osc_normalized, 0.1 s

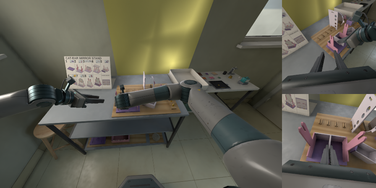R 629 72 58, 65 1 -76, 2 -100 0, 4. L 563 234 171, 58 -45 -68, -61 -79 1, 40. Base. Head -3 42. Camera 138 -2 590, 74 -4 -67, -5 -100 0

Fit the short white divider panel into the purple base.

[0.000, 0.000, -0.011, 0.000, 0.000, 0.000, 1.00, 0.000, 0.000, 0.000, 0.000, 0.000, 0.000, 0.37, 0.000, 0.000, 0.000, 0.000, 0.000]
